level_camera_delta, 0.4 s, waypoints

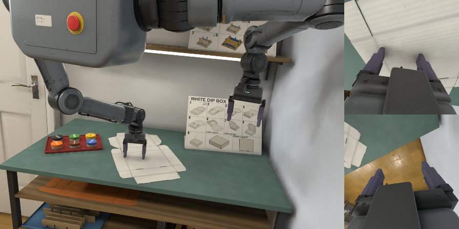R 284 281 911, 0 100 0, 92 0 -39, 94. L -136 589 1180, 0 100 0, 100 0 -4, 80. Base. Camera 603, 2 30 96, 100 -8 0

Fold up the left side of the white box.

R500500500 L497505496500513500501 B500500500
